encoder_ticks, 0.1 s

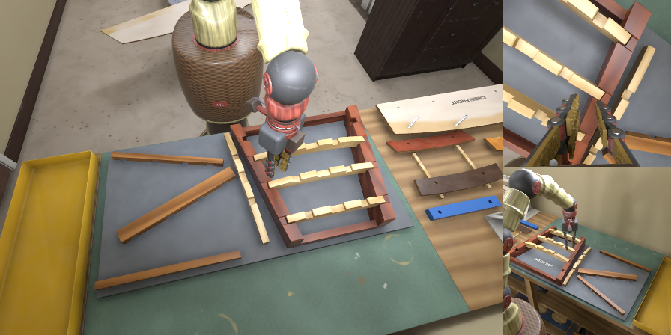R joints -16 20 26 84 0 49 -30, 621 176 136, 0 0 -100, 72 -69 0, 24. Torso joints 246. Base. Camera 942 99 684, -51 2 -86, 4 100 1
1862,2277,2342,3008,2052,2607,1708,24,246,0,0,2048

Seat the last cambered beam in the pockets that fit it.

1885,2293,2337,2989,2046,2611,1802,24,245,0,0,2048
